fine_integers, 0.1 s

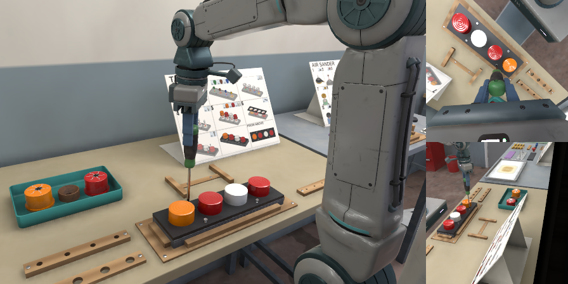R 445 35 1075, 0 0 -100, -71 71 0, 31. Base. Camera -117 388 1351, 74 -55 -40, -57 -82 6
44518,3498,107518,-12015,29003,-67,3107,0,0,0

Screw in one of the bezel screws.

44604,3593,107660,-12253,28924,-59,2138,4,-3,-2
